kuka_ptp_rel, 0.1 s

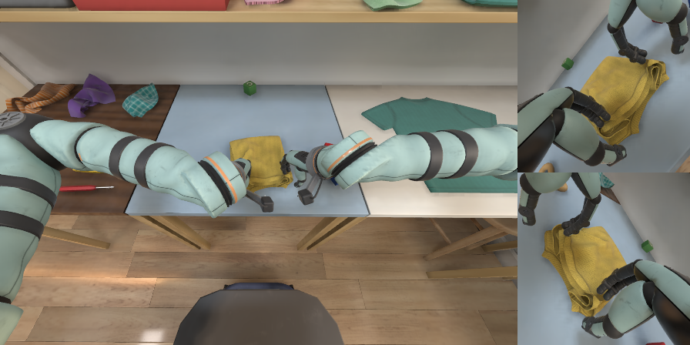R joints 91 65 -75 135 73 -80 93, 464 -86 60, -1 0 -100, 87 49 0, 34, tips 13 16 104, 18 62 105, 4 63 105. L joints 94 46 -75 135 86 -117 139, 440 37 61, 0 0 -100, -99 12 0, 37, tips 13 -14 105, 18 -64 106, 3 -64 105. Torso joints 122. Base. Head 0 40. Camera 230 0 449, 54 0 -84, 0 -100 0

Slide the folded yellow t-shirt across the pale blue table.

R: PTP_REL {A1 0.38, A2 -0.20, A3 0.19, A4 -0.98, A5 0.65, A6 0.34, A7 -0.88}
R: GRIP(22.7)
R: SET_middle({middle_x 0.0, middle_y -1.4, middle_z 0.0})
L: PTP_REL {A1 -0.11, A2 0.51, A3 0.66, A4 -0.71, A5 -0.06, A6 0.78, A7 -1.60}
L: GRIP(32.7)
L: SET_thumb({thumb_x -0.2, thumb_y 1.0, thumb_z 0.5})
